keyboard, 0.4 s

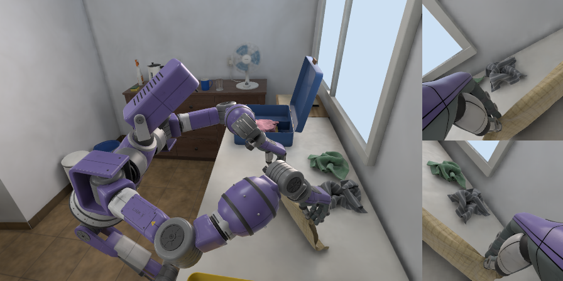R 251 567 517, 5 100 2, 94 -5 33, 0, tips 17 43 124, 20 56 126, 6 52 126, -13 47 122. L 202 568 748, 5 100 0, -100 5 -4, 0, tips 15 -39 125, 21 -53 125, 6 -51 125, -13 -47 122. Base. Camera 690, -4 49 87, 100 7 0

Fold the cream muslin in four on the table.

R> d10 r41 w1 L> d8 r41 w3
